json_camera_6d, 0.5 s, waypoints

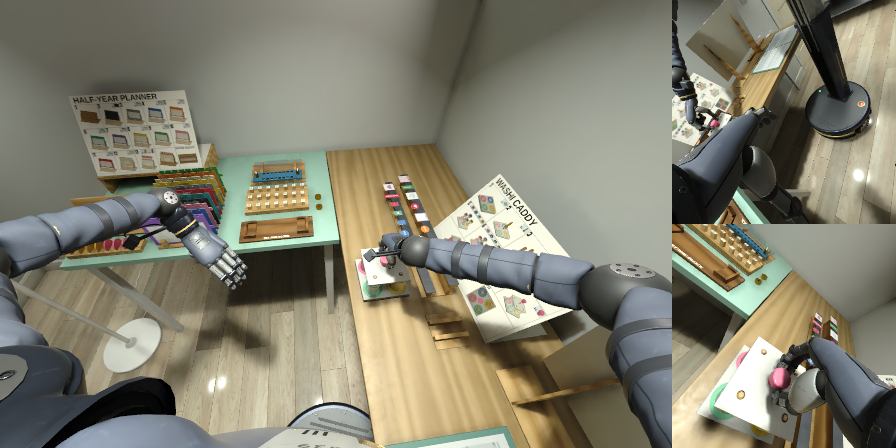R 154 109 794, 0 65 76, -11 -76 64, 27, tips 15 27 124, 24 70 125, 6 68 125, -10 40 64, -21 39 58. L -325 131 712, 0 64 77, -83 -43 36, 96, tips 15 34 108, 21 -127 110, 4 -128 111, -12 -128 107, -30 -123 86. Base. Head 12 50. Camera 799, 0 -64 -77
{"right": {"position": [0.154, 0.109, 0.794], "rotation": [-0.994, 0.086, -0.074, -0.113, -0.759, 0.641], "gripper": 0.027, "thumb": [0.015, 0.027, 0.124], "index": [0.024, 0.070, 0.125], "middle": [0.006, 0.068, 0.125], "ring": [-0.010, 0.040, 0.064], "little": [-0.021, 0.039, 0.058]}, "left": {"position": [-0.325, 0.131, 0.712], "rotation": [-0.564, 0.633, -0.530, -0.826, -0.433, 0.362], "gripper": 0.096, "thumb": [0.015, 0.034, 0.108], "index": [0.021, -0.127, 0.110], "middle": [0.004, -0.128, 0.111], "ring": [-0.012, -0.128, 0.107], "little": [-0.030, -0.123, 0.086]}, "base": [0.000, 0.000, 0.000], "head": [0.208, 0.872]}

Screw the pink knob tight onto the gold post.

{"right": {"position": [0.153, 0.108, 0.794], "rotation": [-0.904, -0.326, 0.277, 0.428, -0.691, 0.583], "gripper": 0.010, "thumb": [0.020, 0.051, 0.116], "index": [0.022, 0.058, 0.122], "middle": [0.006, 0.055, 0.120], "ring": [-0.010, 0.040, 0.060], "little": [-0.021, 0.039, 0.055]}, "left": {"position": [-0.325, 0.131, 0.712], "rotation": [-0.564, 0.633, -0.530, -0.826, -0.433, 0.362], "gripper": 0.096, "thumb": [0.015, 0.034, 0.109], "index": [0.021, -0.127, 0.110], "middle": [0.004, -0.128, 0.111], "ring": [-0.012, -0.129, 0.107], "little": [-0.029, -0.123, 0.087]}, "base": [0.000, 0.000, 0.001], "head": [0.208, 0.872]}
